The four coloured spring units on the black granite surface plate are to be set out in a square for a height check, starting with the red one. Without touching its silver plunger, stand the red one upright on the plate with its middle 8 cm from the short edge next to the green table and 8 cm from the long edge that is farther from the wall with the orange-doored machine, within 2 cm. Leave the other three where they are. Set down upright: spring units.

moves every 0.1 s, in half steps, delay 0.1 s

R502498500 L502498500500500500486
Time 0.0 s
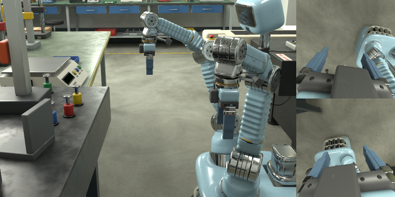C519 R502607652500600500503500600094e568589669 L554608485500600500503500600094e597584543

L489496506499498504500
L467492512496496509500
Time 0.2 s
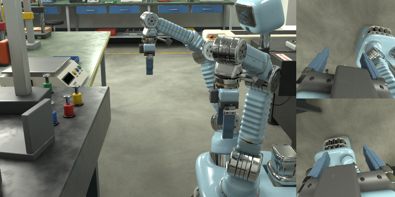C519 R502607652500600500503500600094e568589669 L554608485500600500503500600081e597584543

L438488522494494517500
L414484529493492525500
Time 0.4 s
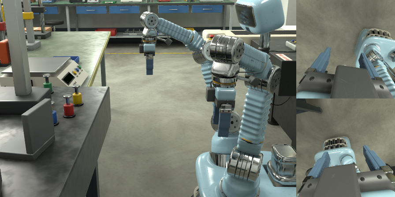C519 R502607652500600500503500600094e568589669 L549607487496600498501502600080e597584543

L399482532492490529500
L393480535491490533500e491498514
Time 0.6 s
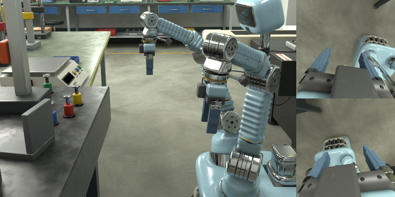C519 R502607652500600500503500600094e568589669 L540606490488599496498504600080e597584544

L390480537493490533500e489498516
L390480537493490533500
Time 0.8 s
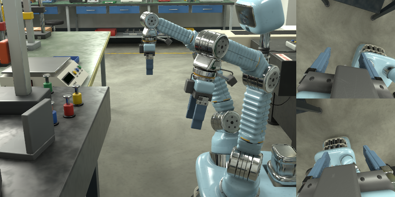C519 R502607652500600500503500600094e568589669 L529604494477597492494506600080e596584545

L391480535493490533500
L391482535493490533500
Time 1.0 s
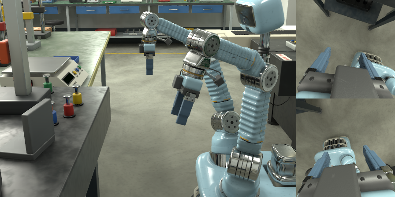C519 R502607652500600500503500600094e568589669 L518602497467594489490508599080e595584546

L389482534495490534500e483500511
L387482534495490536500
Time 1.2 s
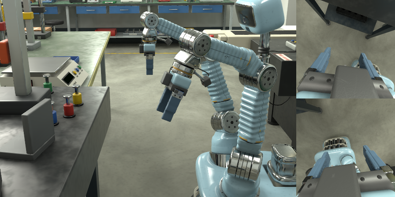C519 R502607652500600500503500600094e568589669 L507601501458590486485509599080e594584547

L390484530495492534500
L392484531495492534500
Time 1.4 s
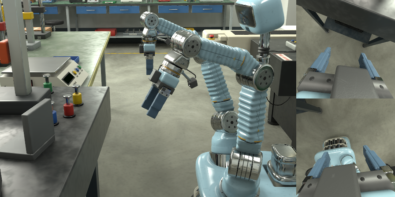C519 R502607652500600500503500600094e568589669 L496599504449584483481508598080e591583548

L390486528497492536500e470500508
L390486528497492536500e467502514
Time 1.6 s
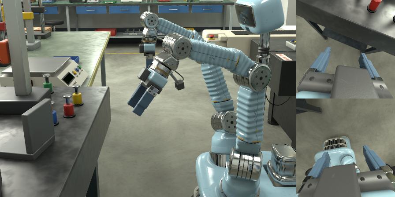C519 R502607652500600500503500600094e568589669 L485598507440578480477507597080e589583548

L388488528497492536500e460502514
L388488526497492536500e454504515
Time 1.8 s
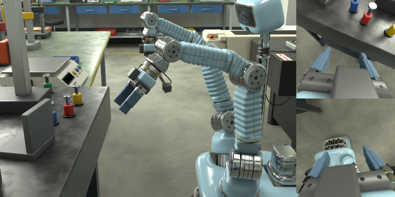C519 R502607652500600500503500600094e568589669 L474597510432570478474505596080e585584549

L393492523497494532500e448506516
L398496520498496528500e441510517
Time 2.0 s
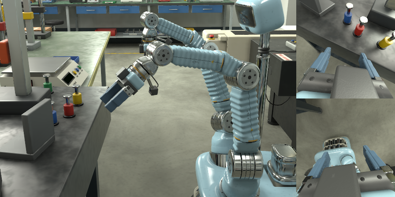C519 R502607652500600500503500600094e568589669 L463597513425562475471503596080e581584551

L415498517498498520500
L434498513
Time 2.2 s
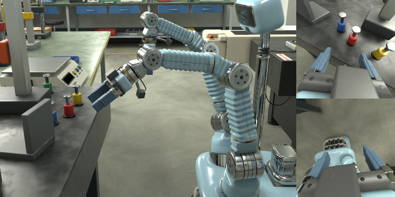C519 R502607652500600500503500600094e568589669 L453597515421555474469501595080e575585552

R502496500 L458498508
hold
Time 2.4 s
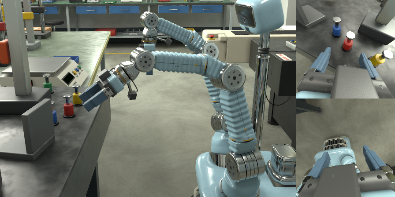C519 R502607652500600500503500600094e568590669 L447597517420553474469500595080e569586554

L498498500
hold
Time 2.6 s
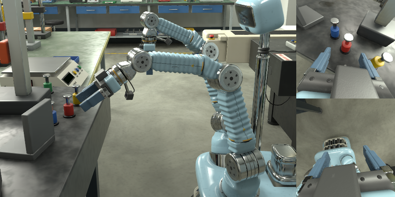C519 R502607652500600500503500600094e568590669 L445597517420553474469500595080e567587554

hold
hold
hold
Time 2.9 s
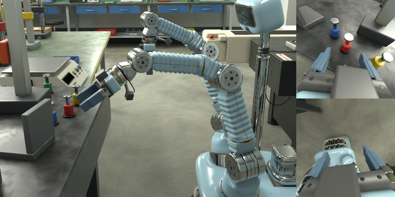C519 R502607652500600500503500600094e568590669 L446597517419553474469500595080e567587554

L502494498
hold
hold
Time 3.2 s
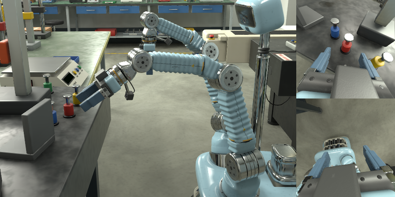C519 R502607652500600500503500600094e568590669 L446597517419553474469500595080e567587554

hold
L489500496
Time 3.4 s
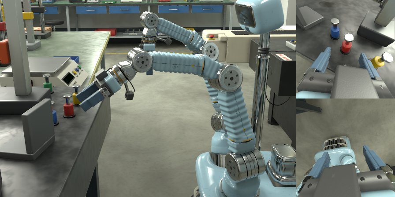C519 R502607652500600500503500600094e568590669 L446597517419553474469500595080e567587554

L473504492
L460510488
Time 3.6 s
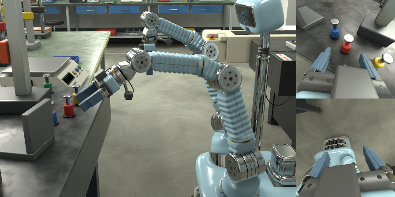C519 R502607652500600500503500600094e568590669 L444597516419553474469500595080e566587554

L456510487
L462510488
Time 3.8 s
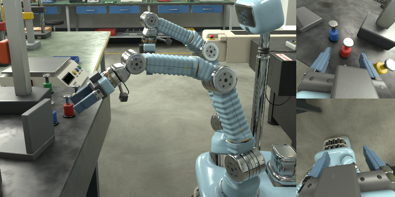C519 R502607652500600500503500600094e568590669 L440599515420553474469500595080e562588553

L473506490502500502500
L487502495
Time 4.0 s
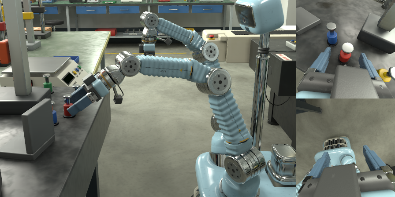C519 R501607652500600500503500600094e568590669 L436600514420553474469500595080e557590552

hold
L500496500
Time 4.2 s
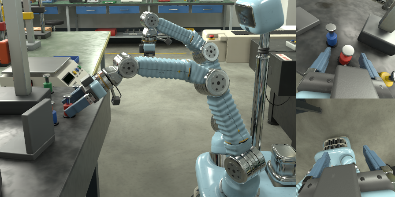C519 R502607652500600500503500600094e568590669 L434600513419553474469499595080e555591552

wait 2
L502498500500500500460
L502498500500500500460
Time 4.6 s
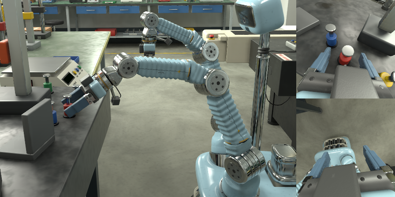C519 R502607652500600500503500600094e568590669 L434600513419553474469499595080e555591552

L502498500500500500460
L502496500500500500460
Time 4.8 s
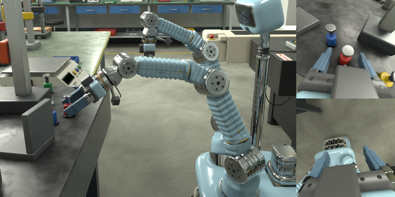C519 R502607652500600500503500600094e568590669 L434600513419553474469499595066e555591552

L502496500500500500460
L502496500500500500462
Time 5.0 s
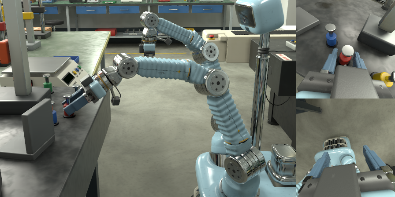C519 R502607652500600500503500600094e568590669 L434600514419553474469500595038e555591552

hold
hold
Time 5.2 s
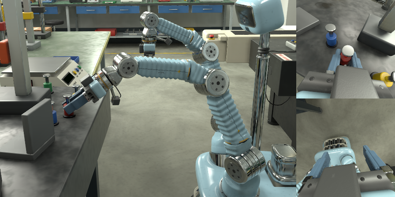C519 R502607652500600500503500600094e568590669 L434600513419553474469500595029e555591552

L506490499
L510476500
L518454502
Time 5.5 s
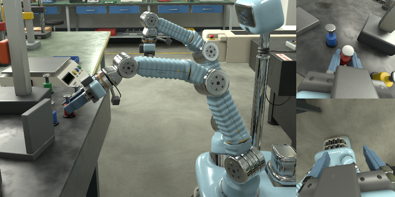C519 R501607652500600500503500600094e568590669 L434600514419553474469500595029e555591552

L525434507
L533418519
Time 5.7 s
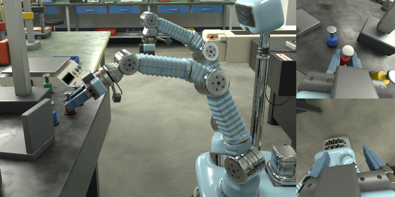C519 R502607652500600500503500600094e568590669 L436597514419553474469500595029e556591552

L538412534
L535420558500506500500
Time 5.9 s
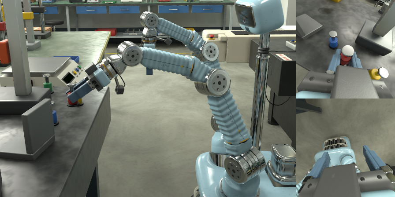C519 R502607652500600500503500600094e568590669 L439589515419553474469500595029e556590551

L528438583500516500500
L516462603500524498500
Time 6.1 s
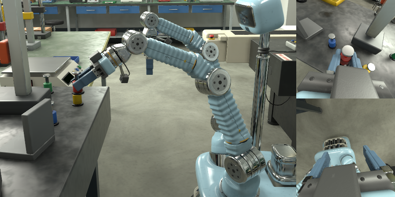C519 R502607652500600500503500600094e568590669 L442581520419553475470500595029e557590552

L503480615500528498500
L492492617500528498500
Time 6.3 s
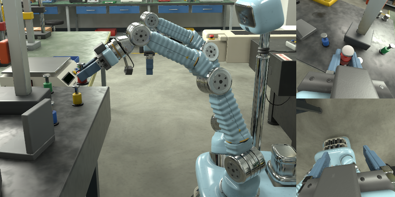C519 R502607652500600500503500600094e568590668 L444577530418554481478500597029e558590554

L484498615500526500500
L481500614500528500500
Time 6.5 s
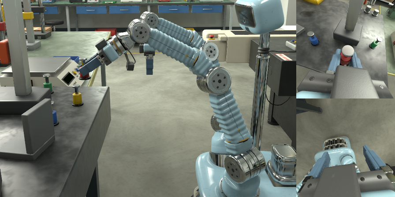C519 R502607652500600500503500600094e568590669 L444576541417554489487500599029e558590556

L479502614502528502500
L481518604502528502500
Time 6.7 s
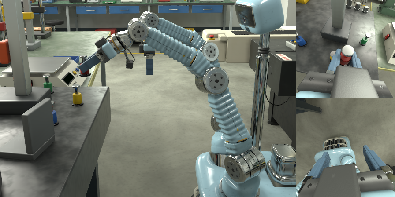C519 R502607652500600500503500600094e568590669 L442577553416555497496500600029e556591558

L484540597502526502500e514496513
L488560577500524502500
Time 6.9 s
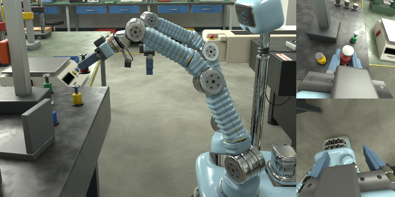C519 R502607652500600500503500600094e568590669 L440578564416554505506500600029e555592561

L493572552500520502500
L499572526500514502500
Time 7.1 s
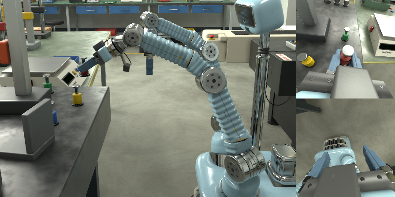C519 R502607652500600500503500600094e568589669 L438584573416553512514500599029e557591561

L502558509
L504536503
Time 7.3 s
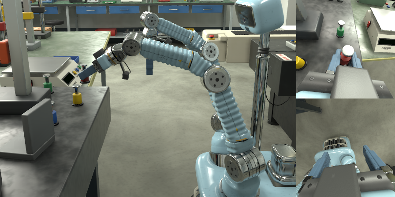C519 R502607652500600500503500600094e568589669 L437592576417553517520500598029e561589561

L504514499
hold
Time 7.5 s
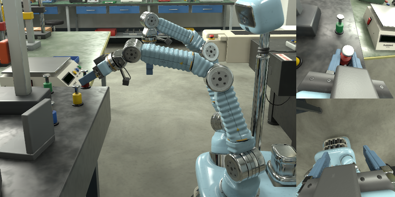C519 R502607652500600500503500600094e568589669 L437597576417553517520500598029e563589560

L502496498
hold
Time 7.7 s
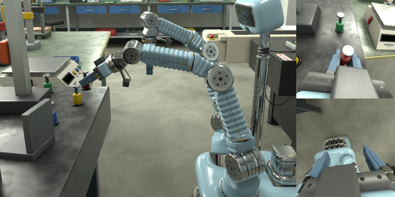C519 R502607652500600500503500600094e568589669 L438597576417553517520500598029e563589560

L502498500
L502504498
L502510498502500500500
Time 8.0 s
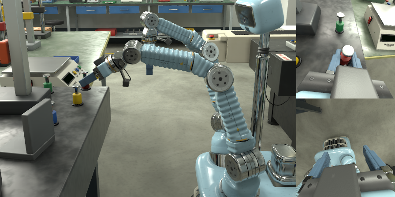C519 R502607652500600500503500600094e568589669 L437597576417553517520500598029e563589560

L502510498
L502508500
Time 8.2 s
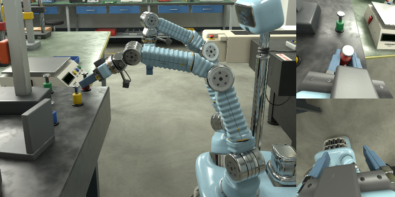C519 R502607652500600500503500600094e568589669 L437599576417553517520500598029e563588560

L502502500
hold
